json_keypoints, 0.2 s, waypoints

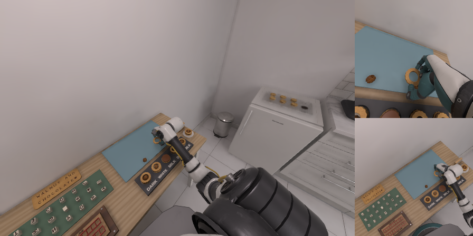R 510 -270 62, 2 24 -97, 100 -6 1, 31, tips 16 15 108, 16 78 109, 6 44 66, -10 41 59, -22 40 54. Base. Camera 63 -59 661, 58 -49 -65, -64 -77 1
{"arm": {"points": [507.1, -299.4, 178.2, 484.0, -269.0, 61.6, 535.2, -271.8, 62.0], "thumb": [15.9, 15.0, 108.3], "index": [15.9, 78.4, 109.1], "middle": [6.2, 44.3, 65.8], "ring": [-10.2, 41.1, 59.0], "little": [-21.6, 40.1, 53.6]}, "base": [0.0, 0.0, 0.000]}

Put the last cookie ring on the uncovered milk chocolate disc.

{"arm": {"points": [457.8, -293.7, 178.5, 440.6, -263.3, 62.3, 476.8, -264.4, 62.3], "thumb": [16.0, 18.1, 107.8], "index": [16.6, 75.2, 108.0], "middle": [6.1, 44.3, 65.7], "ring": [-10.5, 41.4, 58.9], "little": [-21.1, 40.1, 53.5]}, "base": [-0.1, -0.1, 0.000]}
